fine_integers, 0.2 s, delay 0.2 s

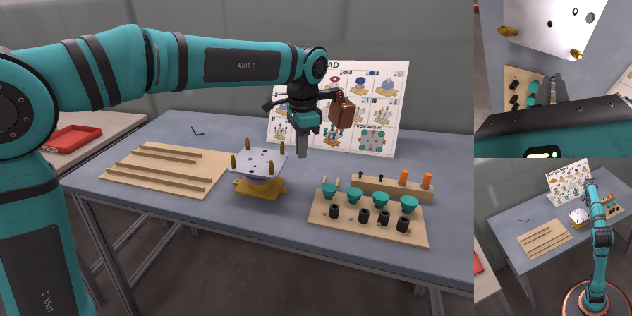R 673 -186 936, 0 0 -100, 73 68 0, 10. Camera 60 -453 1315, 68 53 -51, 58 -81 -8
67277,-18615,93621,12561,28737,-43,1034

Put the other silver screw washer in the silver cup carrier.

62564,-11360,95212,12594,28793,27,13
